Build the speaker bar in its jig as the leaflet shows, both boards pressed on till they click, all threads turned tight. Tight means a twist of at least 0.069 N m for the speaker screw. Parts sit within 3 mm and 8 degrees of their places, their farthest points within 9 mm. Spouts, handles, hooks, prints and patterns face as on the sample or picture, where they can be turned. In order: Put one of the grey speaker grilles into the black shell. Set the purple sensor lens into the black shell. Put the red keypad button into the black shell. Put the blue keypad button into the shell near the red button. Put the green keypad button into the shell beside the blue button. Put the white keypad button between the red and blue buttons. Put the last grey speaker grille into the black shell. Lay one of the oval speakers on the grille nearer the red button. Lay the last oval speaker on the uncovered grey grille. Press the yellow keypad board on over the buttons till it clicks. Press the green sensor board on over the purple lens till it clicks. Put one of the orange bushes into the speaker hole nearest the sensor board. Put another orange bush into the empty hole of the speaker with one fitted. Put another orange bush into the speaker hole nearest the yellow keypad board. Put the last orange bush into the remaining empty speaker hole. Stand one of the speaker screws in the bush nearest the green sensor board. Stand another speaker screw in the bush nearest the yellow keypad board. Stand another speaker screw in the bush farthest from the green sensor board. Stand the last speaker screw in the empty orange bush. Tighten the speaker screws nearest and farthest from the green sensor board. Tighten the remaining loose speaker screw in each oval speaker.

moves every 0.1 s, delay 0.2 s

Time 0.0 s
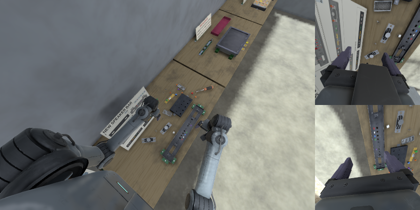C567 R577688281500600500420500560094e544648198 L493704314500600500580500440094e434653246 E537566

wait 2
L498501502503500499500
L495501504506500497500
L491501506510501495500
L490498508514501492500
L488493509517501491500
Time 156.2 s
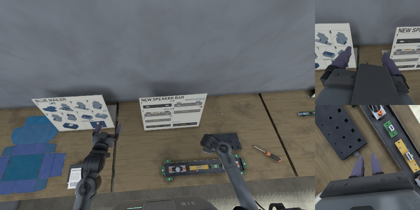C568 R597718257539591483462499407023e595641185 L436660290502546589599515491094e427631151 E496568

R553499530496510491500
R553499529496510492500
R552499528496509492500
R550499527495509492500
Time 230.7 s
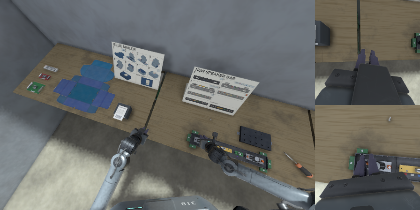C568 R582716270503582557600501494013e635613199 L481696280527582550588500452016e431646168 E496568

R492499497529500497500
R491499496528500498500
R493502497524500499500
R494509498518500499500
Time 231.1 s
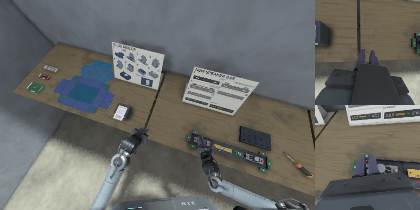C568 R576716275504556583600500494013e619627194 L478696285527582551588500453016e429646174 E496568

R497516499511500499500
R498522499
R500520500
R501511500
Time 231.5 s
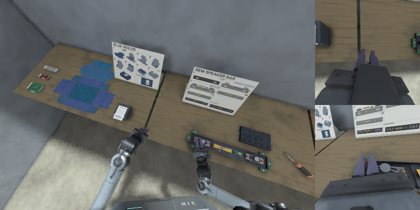C568 R573720273505525597600500495013e602638191 L478696285527582551588500453016e429646174 E496568

hold
hold
R500500500
hold
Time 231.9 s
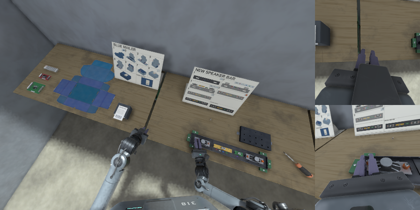C568 R573725273505525597600500495013e597641191 L478696285527582551588500453016e429646174 E496568

hold
R500501500
R500503500501500500500
R499504500
R499503500
hold
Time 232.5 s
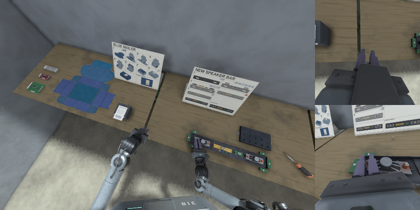C568 R573726273505524597600500495013e596642191 L478696285527582551588500453016e429646174 E496568

hold
hold
R500501500
R500502500
R500503500
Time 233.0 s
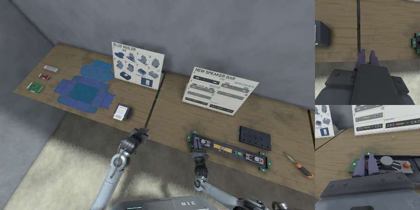C568 R572727273505524597600500495013e595642192 L478696285527582551588500453016e429646174 E496568

hold
R499503500
hold
hold
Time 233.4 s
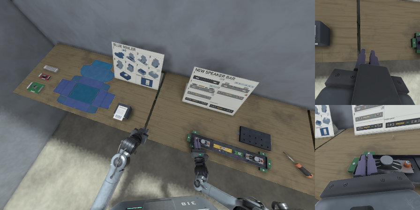C568 R572728273505524597600500495006e594643192 L478696285527582551588500453016e429646174 E496568

hold
hold
hold
hold
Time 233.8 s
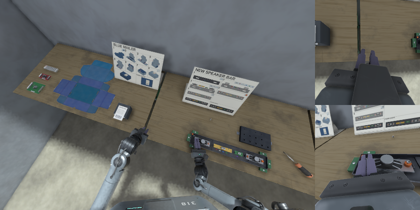C568 R572728273505524597600500495006e593643192 L478696285527582551588500453016e429646174 E496568

hold
hold
hold
R500490500500499500500
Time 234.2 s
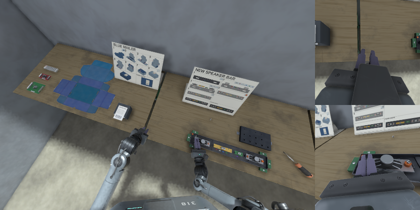C568 R572728273505524597600500495006e593643192 L478696285527582551588500453016e429646174 E496568

R500481500498497500500
R500486500494489500500
R498495501489481499500
R497500502485473497500
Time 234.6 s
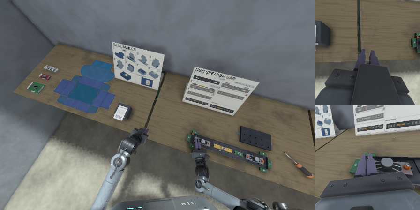C568 R572724273503525597600500497006e599640191 L478696285527582551588500453016e429646174 E496568

R496501502482468496500
R496501501481465493500
R495502499481465490500
R496502499483465488500
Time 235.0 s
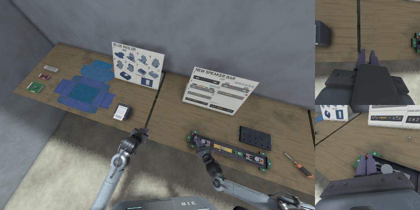C568 R571723274471545584594499533006e623625202 L478696285527582551588500453016e429646174 E496568

R496501499484465486500
R497501500486466485500
R497501500489468485500
R498501500493475488500
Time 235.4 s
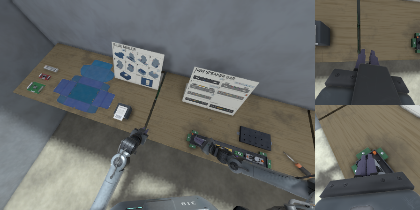C568 R569724273447571547565499576006e635608219 L478696285527582551588500453016e429646174 E496568

R499501501496484492500
R499500501497492496500
R499500501
hold
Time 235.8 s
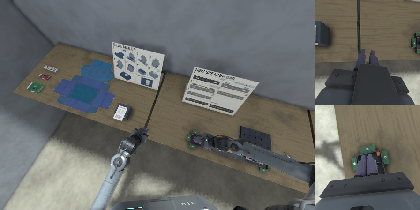C568 R568724273449584519533499594006e636605228 L478696285527582551588500453016e429646174 E496568

hold
hold
R498502505502500504511
R495505510504500509500
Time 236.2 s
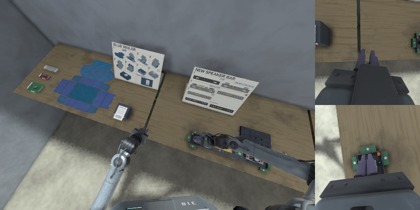C568 R568724273449585516531500595006e635605229 L478696285527582551588500453016e429646174 E496568

R493508515505500513500
R492509518505500515500
R494508513503500511500
R497507505502500505500
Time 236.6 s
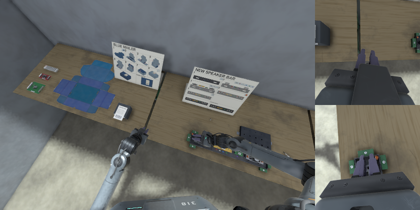C568 R566726277440577520531500595017e633609229 L478696285527582551588500453016e429646174 E496568

R499504501
R500502500
R501500501500500500500
R500500500
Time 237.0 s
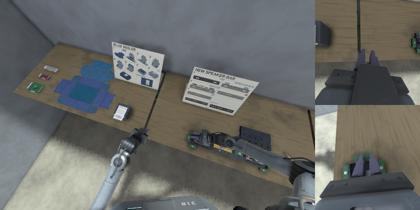C568 R564729280432570522531500595017e630614230 L478696285527582551588500453016e429646174 E496568

hold
hold
R500501500
R501502500
R501502500
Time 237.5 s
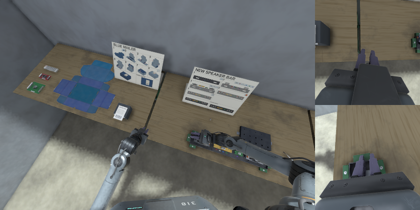C568 R564729281432570522531500595017e630614230 L478696285527582551588500453016e429646174 E496568

R500502500
hold
hold
hold
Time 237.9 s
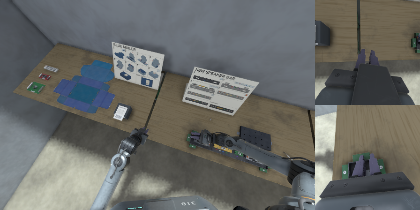C568 R565730281432569522531500595017e629614230 L478696285527582551588500453016e429646174 E496568

R500501498
R500501497
R500501495
R500500494
R499500493
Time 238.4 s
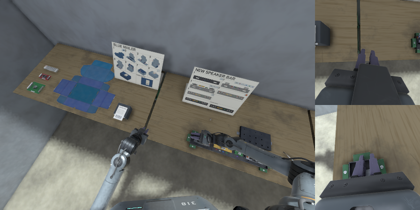C568 R565730280432569523531499595017e629614230 L478696285527582551588500453016e429646174 E496568

R500500493
R500500493
R500500493
R500500495
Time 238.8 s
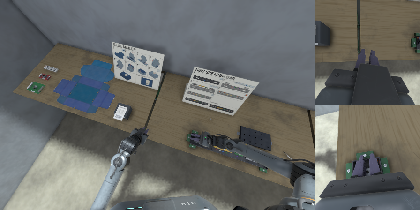C568 R565730277432570522531500595017e630614228 L478696285527582551588500453016e429646174 E496568

R500500497
hold
hold
hold
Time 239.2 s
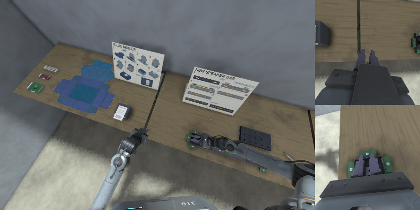C568 R565730275432570522531500595017e631613227 L478696285527582551588500453016e429646174 E496568

R500498500
R500496500
R500495500
R500496500
R500497500
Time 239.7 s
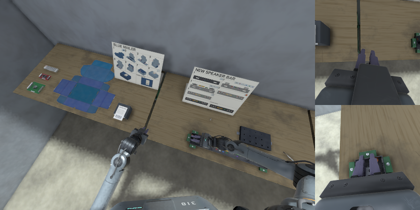C568 R565729275432570522531500595017e631613227 L478696285527582551588500453016e429646174 E496568

hold
hold
hold
R501501506500500502495
R502502512501500504500
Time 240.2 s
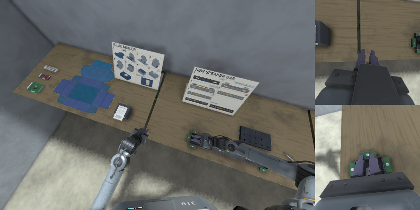C568 R564728275432570522531500595017e632612227 L478696285527582551588500453016e429646174 E496568

R502501515502500505500
R502501512501500504500
R502501507501500502500
hold
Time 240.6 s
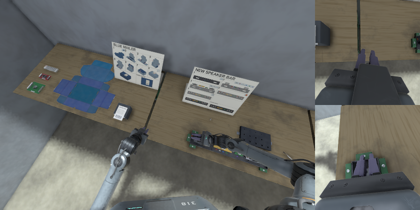C568 R565728279428566523531500595012e630614229 L478696285527582551588500453016e429646174 E496568

hold
hold
R500501500
R500503500
R499505500
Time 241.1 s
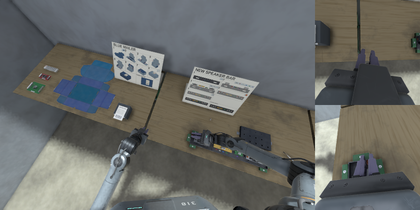C568 R566729281427564524531500595012e629615229 L478696285527582551588500453016e429646174 E496568

R499506500
R500505500
R501503500
R500501501
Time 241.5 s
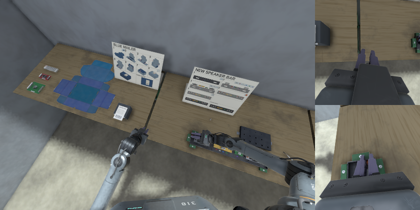C568 R565730281427564524531500595012e628616230 L478696285527582551588500453016e429646174 E496568

hold
hold
hold
R500501499500500500495
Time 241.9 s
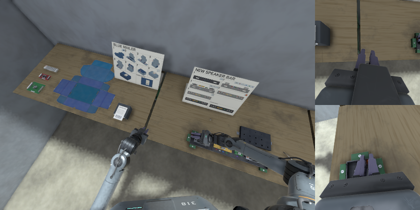C568 R566731281427564524531499595012e628617230 L478696285527582551588500453016e429646174 E496568

hold
hold
hold
hold
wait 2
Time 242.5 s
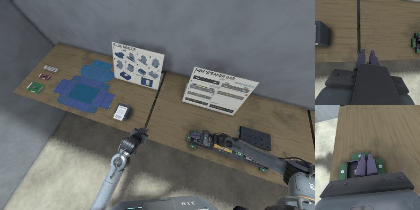C568 R566731281427564524531499595008e628617230 L478696285527582551588500453016e429646174 E496568

hold
R500499500
R500496499
R500492499
R501490500
R501492500
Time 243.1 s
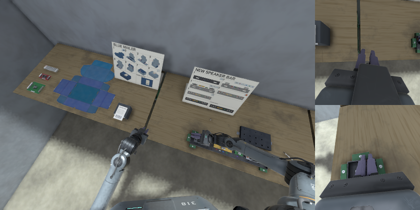C568 R565730281427564524531500595008e628616229 L478696285527582551588500453016e429646174 E496568

R500495500
R500497499
hold
hold
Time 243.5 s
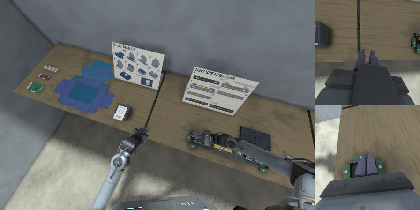C568 R566727281427564524531499595008e630614229 L478696285527582551588500453016e429646174 E496568

hold
R501500505499500500500
R504499511499500499500
R508498520499500497500
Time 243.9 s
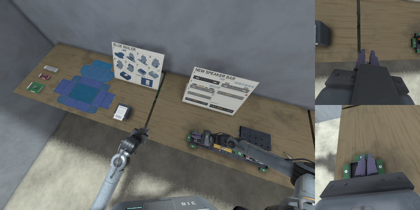C568 R566727281427564524531500595008e630613229 L478696285527582551588500453016e429646174 E496568

R511498525498500495500
R511498524497500492500
R511500519496500488500
R511502512494500482500
